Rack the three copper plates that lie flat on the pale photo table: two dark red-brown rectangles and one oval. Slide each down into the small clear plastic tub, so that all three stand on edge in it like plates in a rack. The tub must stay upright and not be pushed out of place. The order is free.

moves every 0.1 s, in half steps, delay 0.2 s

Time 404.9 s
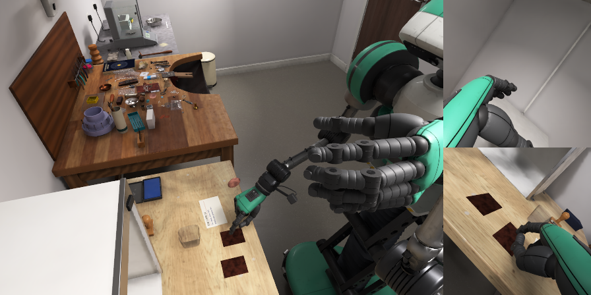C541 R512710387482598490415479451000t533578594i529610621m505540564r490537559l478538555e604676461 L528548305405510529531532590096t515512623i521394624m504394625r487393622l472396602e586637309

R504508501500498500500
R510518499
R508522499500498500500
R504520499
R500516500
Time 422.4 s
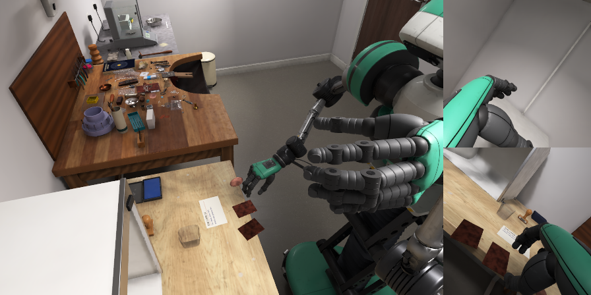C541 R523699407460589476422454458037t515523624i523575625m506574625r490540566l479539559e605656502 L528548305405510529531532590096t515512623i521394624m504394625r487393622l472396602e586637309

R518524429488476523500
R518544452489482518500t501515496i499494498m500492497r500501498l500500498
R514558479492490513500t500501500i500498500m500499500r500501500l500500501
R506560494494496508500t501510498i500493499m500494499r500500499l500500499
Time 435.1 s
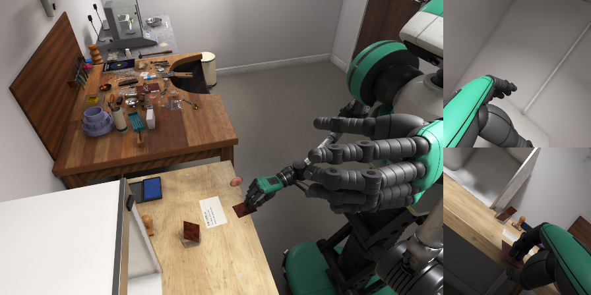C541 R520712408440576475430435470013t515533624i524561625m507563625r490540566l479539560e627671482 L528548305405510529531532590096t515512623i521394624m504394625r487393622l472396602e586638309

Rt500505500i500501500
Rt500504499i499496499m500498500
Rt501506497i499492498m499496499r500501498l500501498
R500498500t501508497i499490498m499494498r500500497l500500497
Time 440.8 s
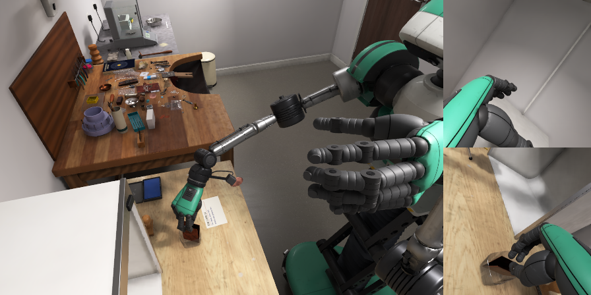C541 R468690375488599490456485412006t514539623i524558625m506561624r490543556l478541552e551636449 L528548305405510529531532590096t515512623i521394624m504394625r487393622l472396602e586637309

R521468540494506502500
R541490563489510506500r500500504l500500503
R553506580488512508500t500498500r500500502l500500502
R558512584486514509500m500501500r500500502
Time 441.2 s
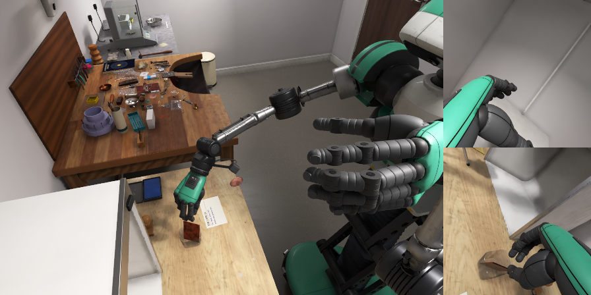C541 R473683382485598487453482414011t515534624i524560625m506560625r490541563l478539557e553637465 L527548305405510530531532590096t515512623i521394624m504394625r487393622l472396602e586638309

R561518588485514507500
R563522587483514507500r500500501l501500501
R561522588484516509500r500499501
R562522590486516509500
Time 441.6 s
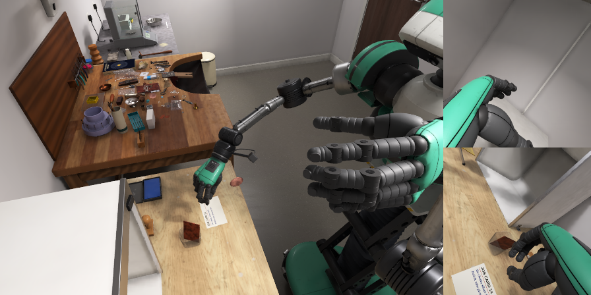C541 R485686400477595479446470421013t515533624i524560625m506561625r490541565l478539559e566641489 L528548306405510530531532589096t515512623i521394624m504394625r487393622l472396602e586638309

R562522591486516509500
R562522590486514509500
R558520578486512509500
R551518570487512506500
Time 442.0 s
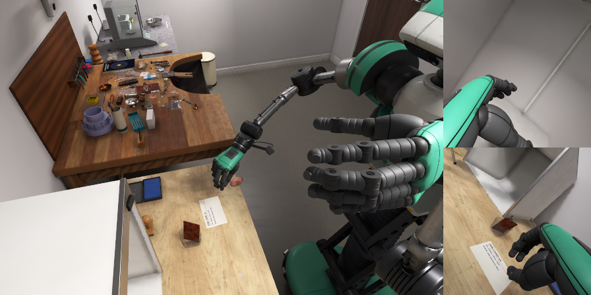C541 R497691418468591473440458431013t515533624i524560625m506561625r490540566l479539559e584638507 L528548306405510530531532589096t515512623i521394624m504394625r487393622l472396602e586638309

R546520565489512506500
R543522564490512507500
R545524563490512507500
R546528567488512508500
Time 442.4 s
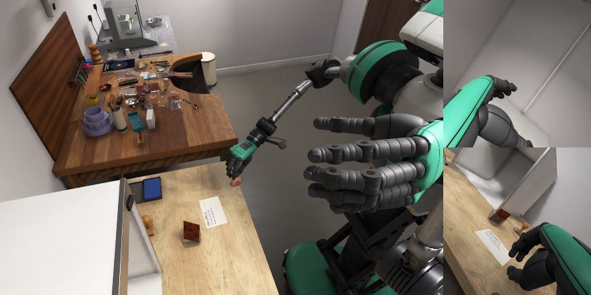C541 R507694431461586468438449440013t515533624i524560625m506561625r490540566l479539559e600637514 L528548305405510530531532590096t515512623i521394624m504394625r487393622l472396602e586638309

R547534569487512511500
R538546555488512510500
R525554534490508509500
R516550516492504509500
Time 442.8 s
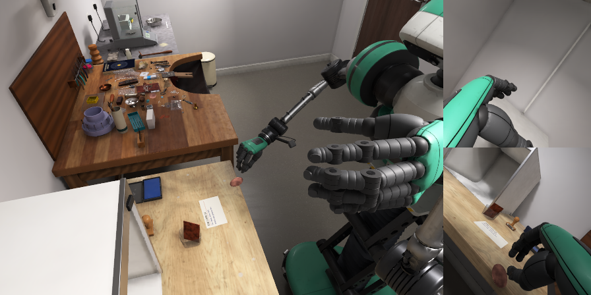C541 R516700443453580464437440450013t515533624i524560625m506561625r490540566l479539559e617641515 L528548306405510530531532589096t515512623i521394624m504394625r487393622l472396602e586638309

R509538508495502506500e519530481
R506522505e513520488
Re505508494
R503502501500502500500
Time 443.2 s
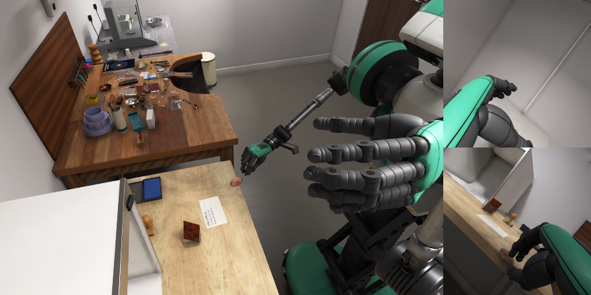C541 R519708445449577462439436454013t515533624i524560625m506561625r490540566l479539559e621646512 L528548305405510529531532590096t515512623i521394624m504394625r487393622l472396602e586638309

R500500500
R500500500500500500500
hold
hold
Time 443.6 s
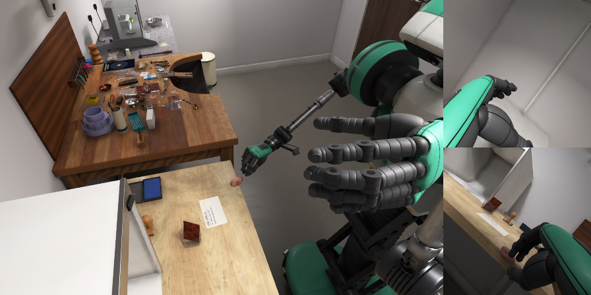C541 R519708446448577462439436454013t515533624i524560625m506561625r490540566l479539559e622647511 L528548305405510529531532590096t515512623i521394624m504394625r487393622l472396602e586638309

R495504497500498500500t500497500i500504500m500503500
R491510497500494500500t500492500i500508500m500507500
R486514494500492500500m500507500
R481516493500492500500
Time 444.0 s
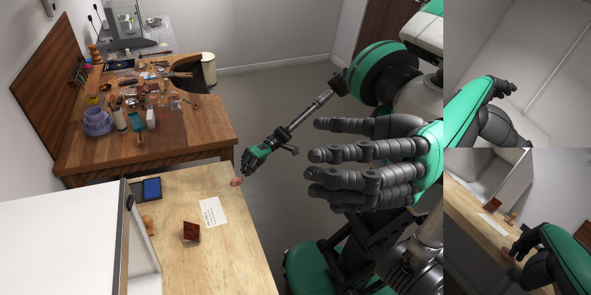C541 R518709445449577461440436453019t515530624i524564625m506564625r490540566l479539559e619647511 L528548305405510529531532590096t515512623i521394624m504394625r487393622l472396602e586638309

R480514490500492500500
R481508487500494500500
R486504488500496500500
R491502490
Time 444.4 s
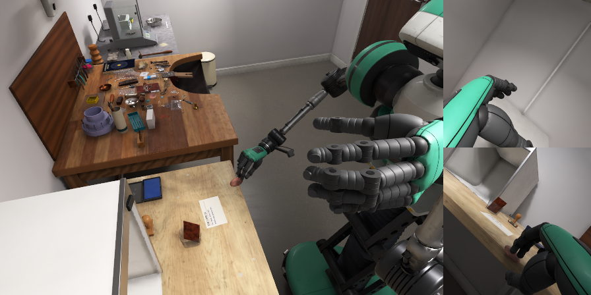C541 R513712443451576458442436450028t515525624i524568625m506569625r490540566l479539559e612647511 L528548306405510529531532590096t515512623i521394624m504394625r487393622l472396602e586637309

R494500495500498500500
hold
hold
hold
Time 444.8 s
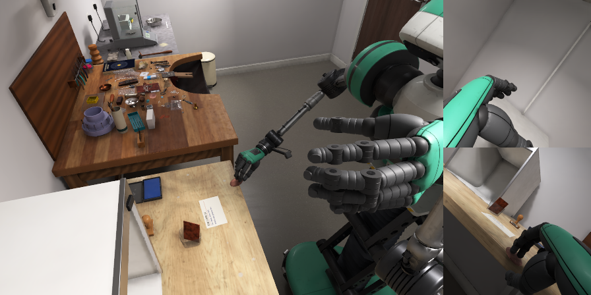C541 R512712442452576457443436449028t515525624i524568625m506569625r490540566l479539559e610647510 L528548305405510529531532590096t515512623i521394624m504394625r487393622l472396602e586637309

R501500497500508500500
R503500495500518500500
R505500494500528500500
R503498495500534500500
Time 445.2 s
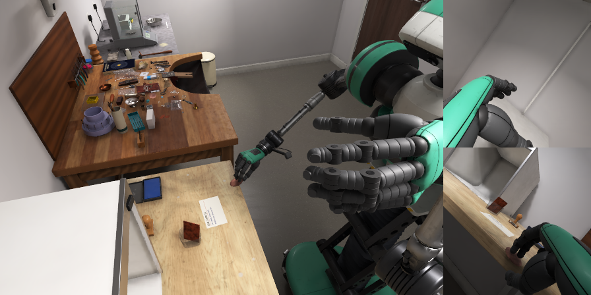C541 R513712441449576461439436454028t515525624i524568625m506569625r490540566l479539559e614650509 L528548306405510529531532590096t515512623i521394624m504394625r487393622l472396602e586638309

R503500497500534500500
R503500497500532500500
R503500497500526500500
R501500497500520500500
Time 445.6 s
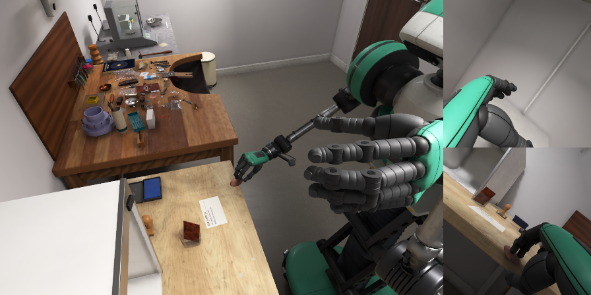C541 R513712441442576472431436468028t515525624i524568625m506569625r490540566l479539559e629663495 L528548305405510529531532590096t515512623i521394624m504394625r487393622l472396602e586638309

R500500500501512502500
hold
R500500500500500500500
hold
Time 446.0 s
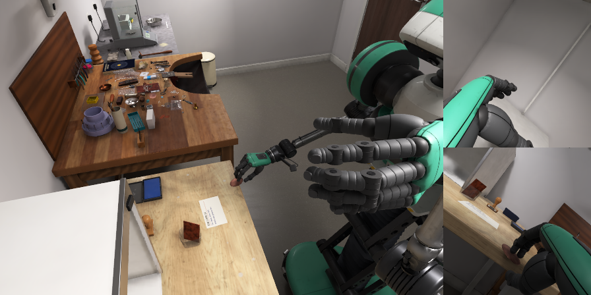C541 R513712441439576478428435474028t515525624i524568625m506569625r490540566l479539559e635667486 L528548305405510529531532590096t515512623i521394624m504394625r487393622l472396602e586637309

hold
Rt500502500i500498500m500497500
Rt500504500i500496500m500495500
Ri500496500m500495500
Rt500503500i500496500m500495500
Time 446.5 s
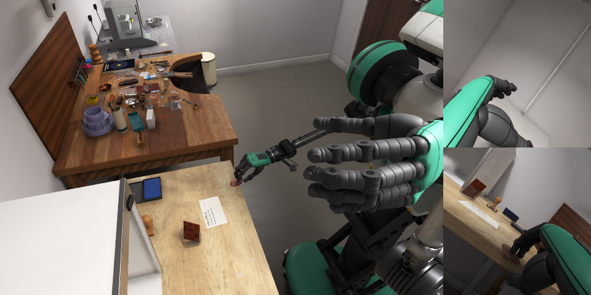C541 R513712441439576478428435474024t515527624i524566625m506566625r490540566l479539559e635667486 L528548305405510529531532590096t515512623i521394624m504394625r487393622l472396602e586638309

Rt500503500i500496500m500499500
Rt500503500i500496500
Rt500503500i500496500
Rt500503500i500495500
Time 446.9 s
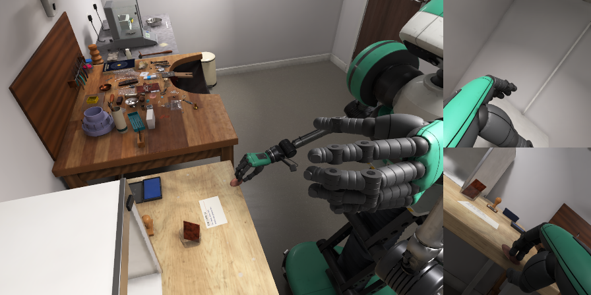C541 R513712441439576478428435474017t515531624i524561625m507564626r490540566l479539559e635667486 L528548305405510529531532590096t515512623i521394624m504394625r487393622l472396602e586638309

Rt500503501i500501500
Rt500503501
Rt500504500
Rt500506500
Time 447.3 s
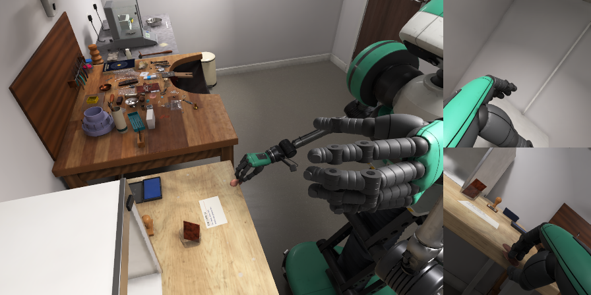C541 R513712441439576478428435474013t515534625i524559625m507564626r490540566l479539559e635667486 L528548305405510529531532590096t515512623i521394624m504394625r487393622l472396602e586638309

Rt500506500
Rt500502500m500499500
Rt501506497i499496499m500495498r500500499l500500499
Ri499495499r500501498l500500498
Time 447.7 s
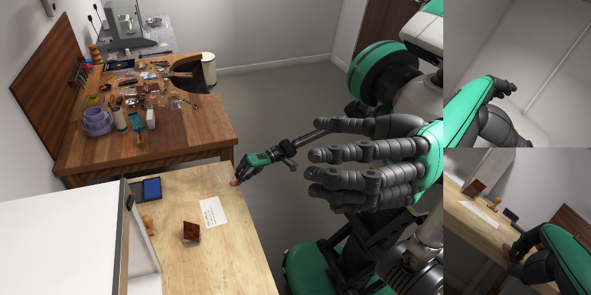C541 R513712441439576478428435474009t515539625i524562625m507564626r490540566l479539559e635667486 L528548305405510529531532590096t515512623i521394624m504394625r487393622l472396602e586637309

R500500500t501507497i499495499m500494498r500500497
R500496500m499496499r500501498l500500498
R500490500m499497500r500501498
R497484499t500508498l501501499
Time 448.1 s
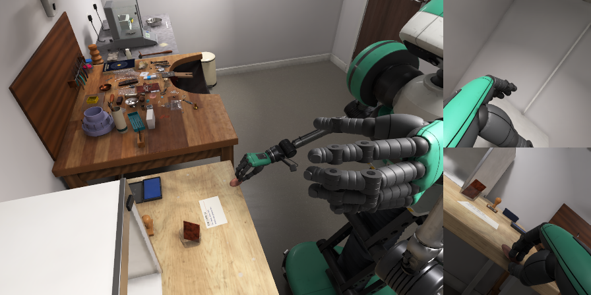C541 R513712441439576478428435474006t515539624i523559625m506561624r490541563l478539557e635667486 L528548305405510529531532590096t515512623i521394624m504394625r487393622l472396602e586638309

R496478499t500509498i500496499r500500498l501501498
R491476499i500495499m500497499r500500498
R488472495t501508497i499495498m500496498
R481468491503500495500t501509497i499494498m500494498r500501498l500500499
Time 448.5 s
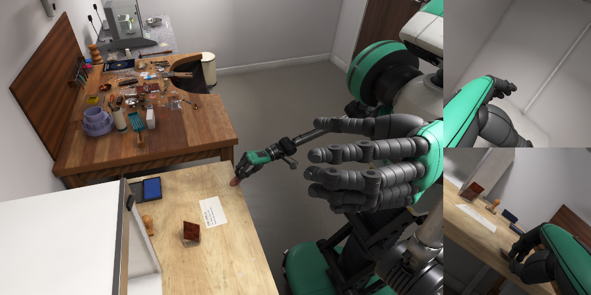C541 R512708441439576478428435474001t515543623i524558625m506560625r490541561l479540555e635667487 L528548305405510529531532590096t515512623i521394624m504394625r487393622l472396602e586638309

R473464488505500488500t501509496i499493498l500500499
R464458474508496487500t501509496i499493498l500500498
R459454456511490488500t501510496m500495498r500500498e437510501
R453454439514486491500t501510496i498493497l500501499e422510498
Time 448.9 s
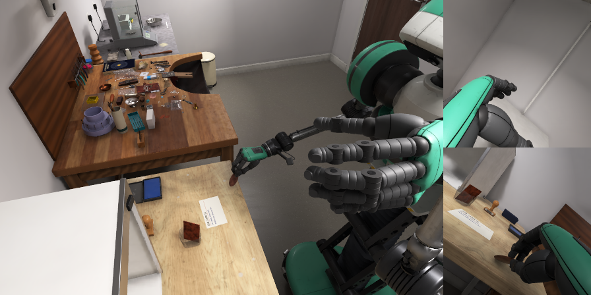C541 R506700437445581480424442470000t515546622i524556625m506558625r490542559l478540553e629668487 L528548305405510529531532590096t515512623i521394624m504394625r487393622l472396602e586637309

R453452425515482493500t502511496m500494497r500501498l500501499e408506495
R451452417517478495500t502512495i498492497m500493497e395498493
R451452411517476495500e388492485
R450450407518474496500e385486475
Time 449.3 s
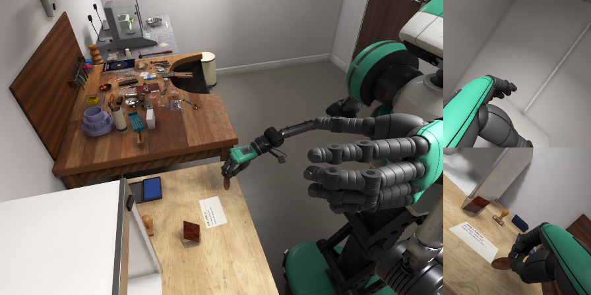C541 R496691422452586483427450454000t515546622i523556625m507558624r490543557l478541552e611669486 L528548305405510529531532590096t515512623i521394624m504394625r487393622l472396602e586637309

R448450403518474496500
R448452403518472496500i499491497r500500499l500501499
R448454403518472496500
R448458403520470496500
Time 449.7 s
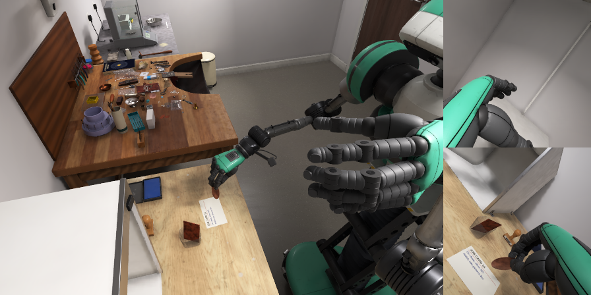C541 R487682405457589486434459437000t515546622i523556625m507558625r490543557l478542552e587665479 L528548306405510529531532590096t515512623i521394624m504394625r487393622l472396602e586637309

R449462405522468495500m499492496
R451472413522468495500
R454484422522468495500
R456500428522468495500
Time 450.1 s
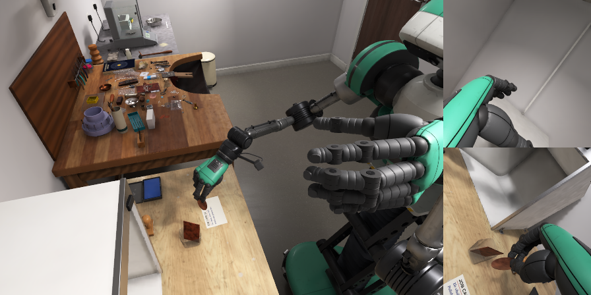C541 R477675387463592492448472419000t515546622i524556625m507558624r490543556l478542551e566655466 L528548305405510529531532590096t515512623i521394624m504394625r487393622l472396602e586637309

R458510434522468495500
R467526443518474496500
R475538455512482498500
R484540469506488500500
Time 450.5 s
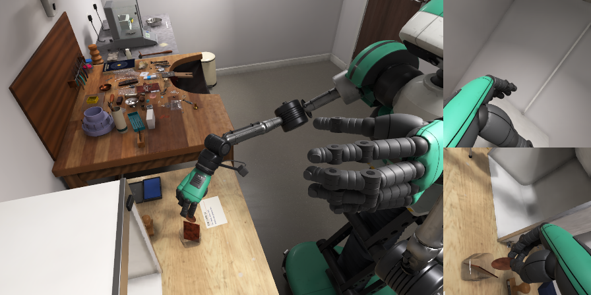C541 R468677374467595499466487407000t515546622i524556625m507558624r490543556l478542551e555643449 L528548305405510529531532590096t515512623i521394624m504394625r487393622l472396602e586637309

R490530480504492501500
R494516489
hold
hold
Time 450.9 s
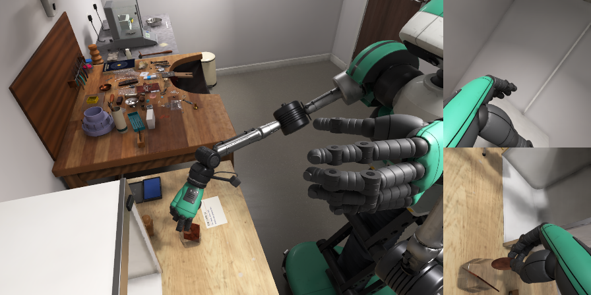C541 R465683369468595501472491404000t515546622i524556625m507558624r490543556l478542551e554639440 L528548305405510529531532590096t515512623i521394624m504394625r487393622l472396602e586637309

hold
R497508499501502496500
R497514497500506494500t502511496i498491496
R499524496500506494500
R502532499
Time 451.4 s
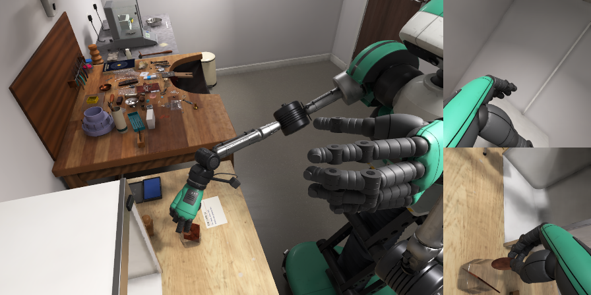C541 R465685369470595501470492405000t515546623i524555625m507557624r490543556l478542551e554638438 L528548306405510529531532590096t515512623i521394624m504394625r487393622l472396602e586637309

R501536504
R502536506
R501530504
R501526504
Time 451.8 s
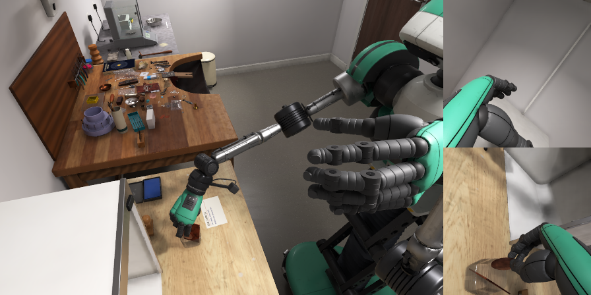C541 R465692369471596502469493405000t515545623i524555625m507557624r490543556l478542551e554638436 L528548305405510529531532590096t515512623i521394624m504394625r487393622l472396602e586638309

R501520502
R501518502
R501514502
R501510502
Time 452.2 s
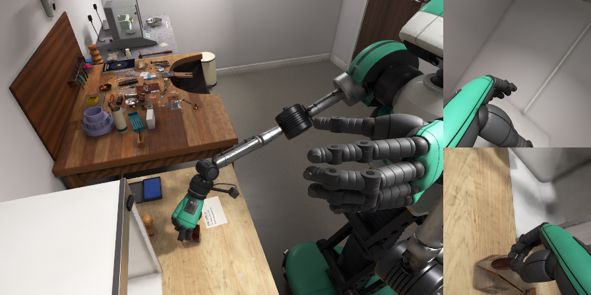C541 R465697370471596502469493405000t515545623i524555625m507557624r490543556l478542551e555639434 L528548305405510529531532590096t515512623i521394624m504394625r487393622l472396602e586637309

hold
R503506501502500499500
hold
hold
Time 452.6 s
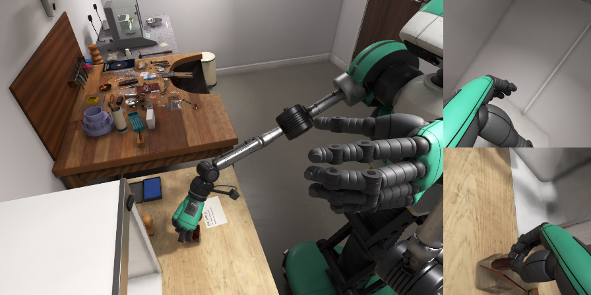C541 R465697370471596502469492405000t515545623i524555624m507557624r490543556l478542551e555639434 L528548305405510529531532590096t515512623i521394624m504394625r487393622l472396602e586638309

R501504502t502509496i498493497m499494497
Rt501503499i499498499m500498499
R501502502t500499500i500501500m500501500
R501500502t500499500m500501500
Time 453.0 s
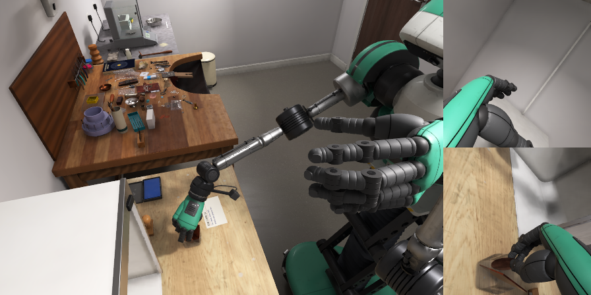C541 R465697370471596502469493405000t514545623i523555624m506558624r490543556l478542551e555639434 L528548305405510529531532590096t515512623i521394624m504394625r487393622l472396602e586638309

R499498498t500498500i500502500m500502500
R499494496t500498500i500503500m500502500
R498488492t500497500i501504500m500503500
R498486492t500496500m500501500r500500501l500500501
